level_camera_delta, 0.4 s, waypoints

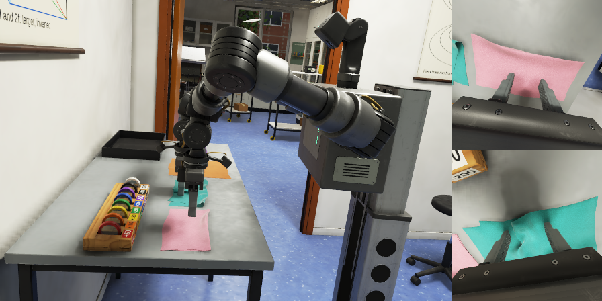R -113 446 1182, 0 100 0, -3 0 100, 66. L -56 402 921, 0 100 0, 5 0 -100, 48. Base. Camera 464, 2 25 97, 100 -9 0

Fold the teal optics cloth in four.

R501505500 L500500500
